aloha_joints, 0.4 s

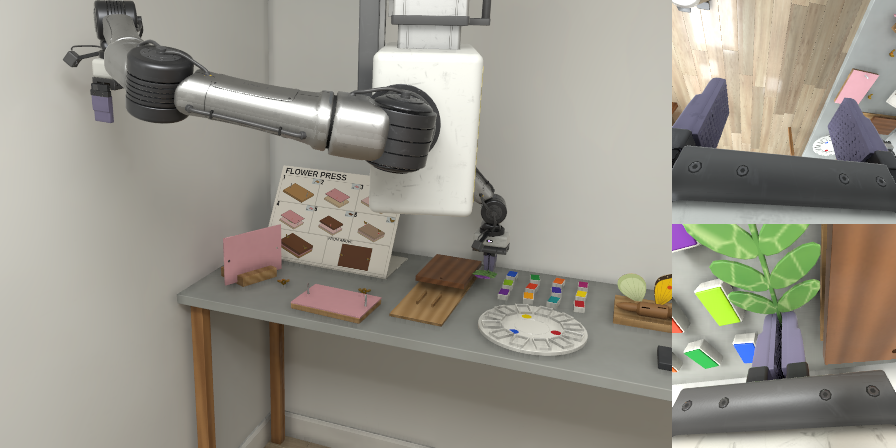R joints -9 77 -123 80 -80 -40 -77, -207 -622 51, -2 -2 -100, 96 -28 -1, 3. L joints 99 7 -79 67 -86 101 45, 595 -17 560, 4 -6 -100, -27 -96 5, 94. Torso joints 682. Base. Camera -1 1304 774, 12 -95 -30, -99 -13 1
[1.734, 0.130, -1.377, 1.169, -1.503, 1.759, 0.786, 1.00, -0.153, 1.341, -2.140, 1.392, -1.398, -0.692, -1.336, 0.03, 0.682, 0.000, 0.000, 0.000]

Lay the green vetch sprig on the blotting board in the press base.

[1.734, 0.130, -1.377, 1.169, -1.503, 1.759, 0.786, 1.00, -0.041, 1.651, -2.070, 1.778, -1.650, -0.468, -1.457, 0.06, 0.682, 0.000, 0.000, 0.000]
